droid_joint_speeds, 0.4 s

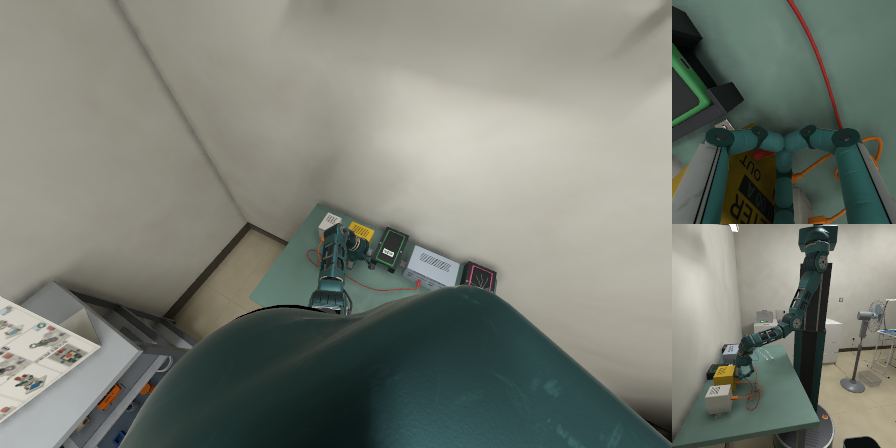R joints 42 20 61 -43 -75 -88, 338 -338 35, 1 -6 -100, 55 83 -4, 2, tips 0 -9 136, 8 4 137, -9 5 137. Torso joints 834. Base. Head -38 57. Camera 82 -37 896, 43 -34 -84, -61 -79 0

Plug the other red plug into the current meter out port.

[-0.03, -0.14, 0.20, 0.01, -0.06, -0.01, 1.00, 0.000, 0.000, 0.000, 0.000, 0.000, 0.000, 0.000, 0.000, 0.000, 0.000, 0.000, 0.000, 0.000, 0.00, 0.00]
